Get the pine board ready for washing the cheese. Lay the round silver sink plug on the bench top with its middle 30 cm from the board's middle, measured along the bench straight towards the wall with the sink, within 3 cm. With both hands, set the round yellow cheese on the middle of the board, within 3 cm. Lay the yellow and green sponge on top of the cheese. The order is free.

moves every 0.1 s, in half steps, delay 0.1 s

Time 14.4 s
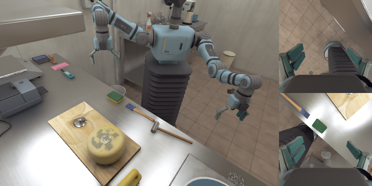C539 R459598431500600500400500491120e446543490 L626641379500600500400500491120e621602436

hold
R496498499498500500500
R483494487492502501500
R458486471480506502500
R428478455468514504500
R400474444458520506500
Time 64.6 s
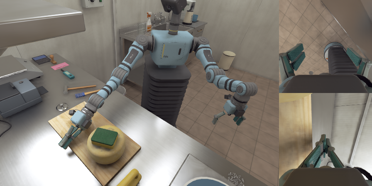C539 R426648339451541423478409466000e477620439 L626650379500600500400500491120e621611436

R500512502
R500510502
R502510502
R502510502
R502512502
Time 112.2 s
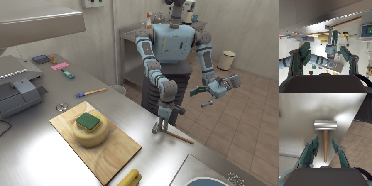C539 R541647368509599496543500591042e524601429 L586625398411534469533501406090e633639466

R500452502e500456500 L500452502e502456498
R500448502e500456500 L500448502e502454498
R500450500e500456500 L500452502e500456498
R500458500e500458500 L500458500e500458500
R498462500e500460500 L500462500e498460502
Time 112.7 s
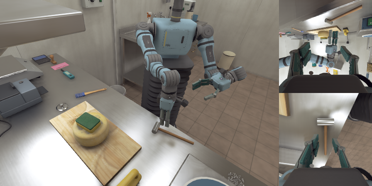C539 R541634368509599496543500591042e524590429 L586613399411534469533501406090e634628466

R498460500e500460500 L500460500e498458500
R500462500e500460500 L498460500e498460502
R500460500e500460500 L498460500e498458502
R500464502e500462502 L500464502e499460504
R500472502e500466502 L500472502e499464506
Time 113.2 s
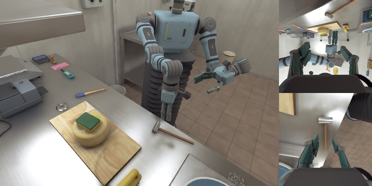C539 R541625368509599496543500591042e524579429 L586603398411534469533501406090e634617466

R500486500e500480502 Le499478504
hold
hold
hold
hold
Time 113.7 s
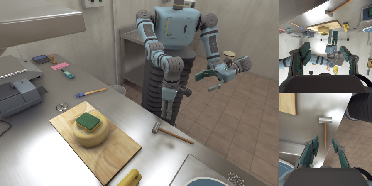C539 R541621369509599496543500591042e524575429 L586600399411534469533501406090e633612467

R481508506499496496508
R458518512499492492500
R430530519497486486500
R413536527495482483500
R402538533491480483500
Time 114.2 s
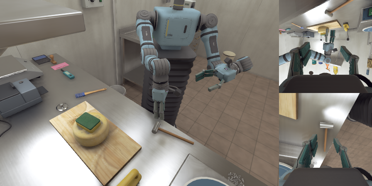C539 R531626371517598495536499593050e518584431 L586599399411534469533501406090e633612467

R398536540489478484500
R401532547491478485500 L500498500
R403528555494478489500
R404524561497478493500
R402522563497476496500
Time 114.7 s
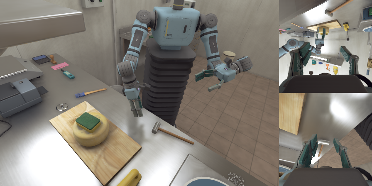C539 R505634383531595490517505598050e492600443 L586599398411534469533501406090e633612467

R404518565500478500500
R405516567502478502500
R407512567505478503500
R404512571505478505500
R406510571503478506500
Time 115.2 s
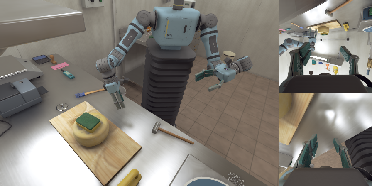C539 R480638400532595496497505600050e469601459 L586599398411534469533501406090e633612467

R406510571501478506500
R408510571501478504500
R408510571501478504500
R408510572501478504500
R411510570501480504500
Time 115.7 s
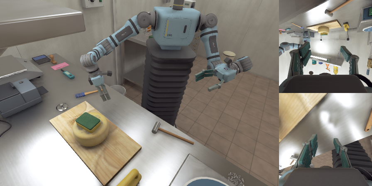C539 R458641417529596501479505598050e450591476 L586599398411534469533501406090e633612467

R410512572501480504500
R411512570501480506500
R415512567502482510500
R422512562504484509500
R436508551504486509500
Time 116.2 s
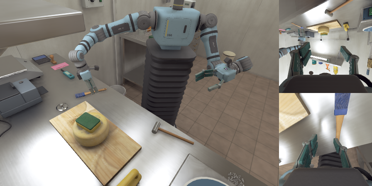C539 R432645437523597506460503592050e439575488 L586599398411534469533501406090e633612467

R458504535503490507500
R479502518503494506500
R495500505
hold
hold
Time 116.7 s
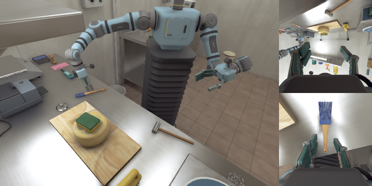C539 R424646443519598509454500589050e437569489 L586599398411534469533501406090e633612467

hold
R498520500
R498538498
R499546496
R500542498500498502500
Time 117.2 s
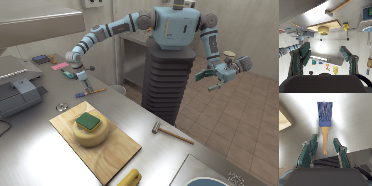C539 R424651443519598510454500589050e439575489 L586599398411534469533501406090e633612467

R500526498
hold
R502500500
hold
hold
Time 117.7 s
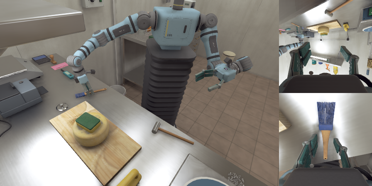C539 R424655443518598510453500588050e442582487 L586599398411534469533501406090e633612467

R498500500500500500460
R500500500500500500460
R500500500500500500460
R500500500500500500460
hold
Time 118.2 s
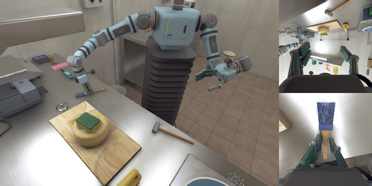C539 R424656443518598510453500588022e442582487 L586599398411534469533501406090e633612467

hold
hold
hold
R504480497500502500500
R515460491500506500500
R548458477504520499500
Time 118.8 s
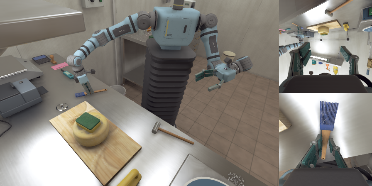C539 R424654442518598510454500589020e441580488 L586599398411534469533501406090e633612467

R580468460506532501500
R599476453504540501500
R605482452502542500500
R607488453502542498500
R607492453500540498500
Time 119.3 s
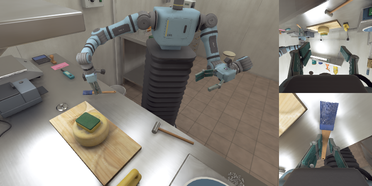C539 R444646433517598508480495598020e441580487 L586599398411534469533501406090e633612467

R611496450498542498500
R609500451495540497500
R608504447493540497500
R606508445493540497500
R603510444494540499500
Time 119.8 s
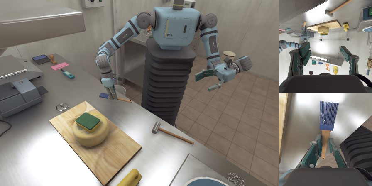C539 R472646420519598499517497599020e454599479 L586599398411534469533501406090e633612467

R604510446494540499500
R604512450496540499500
R601512454498538498500
R583518466498532498500
R561524476498524500500
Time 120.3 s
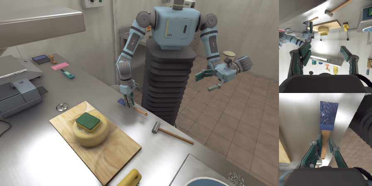C539 R499649406518598490551500586020e482615467 L586599398411534469533501406090e633612467

R533528490498514500500
R508526499
R498518502
hold
hold
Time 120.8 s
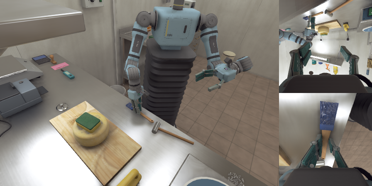C539 R508655403517598487561500579020e493618467 L586599398411534469533501406090e633612467

hold
R500500500500500500529
hold
hold
hold
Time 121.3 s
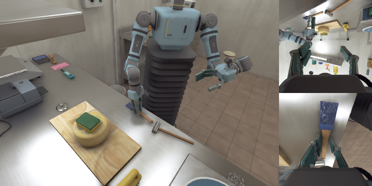C539 R508655403517598487561500579033e493618467 L586599398411534469533501406090e633612467

hold
hold
hold
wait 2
R500488500
R500476500
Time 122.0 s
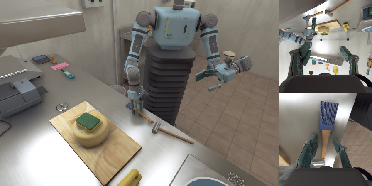C539 R507655403517598487561500580049e493618467 L586599398411534469533501406090e633612467

R500462500
R500458500
R500470500
hold
hold
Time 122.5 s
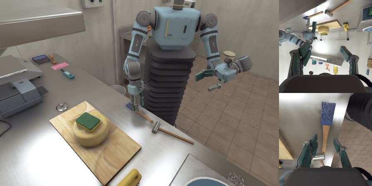C539 R507647403516598486561501579049e492617464 L586599398411534469533501406090e633612467

hold
R499484506492500500521
R500466512482500499500
R500446520471500499500
R499434527465500500500
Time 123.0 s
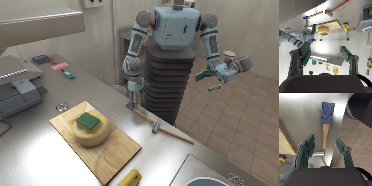C539 R507642404516596478561508579071e490618467 L586599398411534469533501406090e633612467

R500428531464498501500
R501432528465498500500
R502448522473500499500
R503464516482500499500
R501482508492498500500
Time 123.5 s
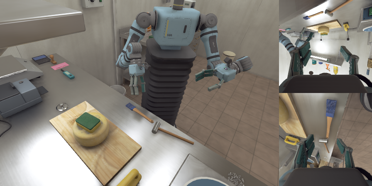C539 R507626411515586452561530573070e478617478 L586599399411534469533501406090e633612466

hold
hold
hold
hold
hold
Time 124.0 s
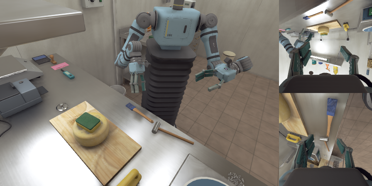C539 R507624412516584449560533573070e476617479 L586599398411534469533501406090e633612467

hold
hold
hold
hold
hold
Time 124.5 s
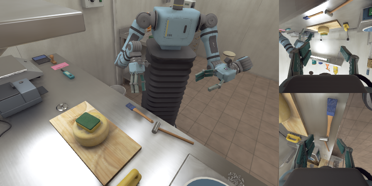C539 R507624412516584449560533573070e476617479 L586599398411534469533501406090e633612467

done
